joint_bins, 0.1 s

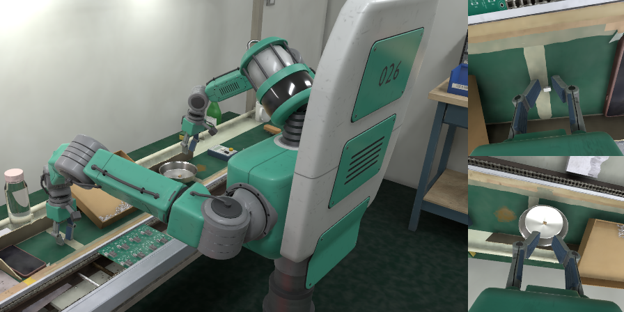R joints 120 23 37 78 -58 -52 35, 653 -271 145, 21 1 -98, -2 100 0, 24. L joints 103 15 33 59 -45 -56 32, 655 270 12, 0 1 -100, -16 99 1, 22. Torso joints 252. Base. Camera -516 961 908, 56 -72 -42, -77 -63 6

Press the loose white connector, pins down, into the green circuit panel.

128 128 128 128 128 128 128 53 128 128 128 128 128 128 128 20 128 128 128 128
